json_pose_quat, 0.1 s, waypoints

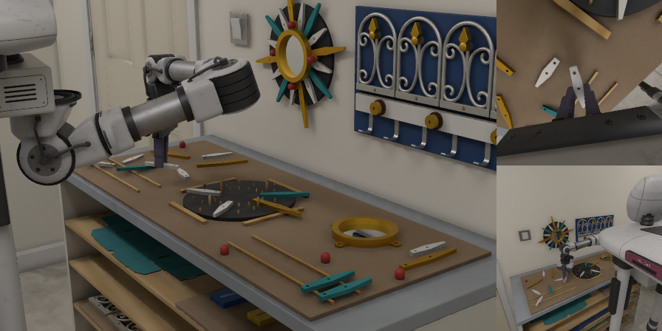R 540 272 63, -6 6 -100, -62 -79 -1, 18. Base. Camera 9 -1401 569, 40 87 -29, 91 -42 -3
{"arm": {"position": [0.540, 0.272, 0.063], "rotation": [0.017, -0.944, 0.326, 0.037], "gripper": 0.018}, "base": [0.000, 0.000, 0.000]}

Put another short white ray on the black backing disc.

{"arm": {"position": [0.544, 0.217, 0.078], "rotation": [0.008, -0.968, 0.251, 0.027], "gripper": 0.000}}
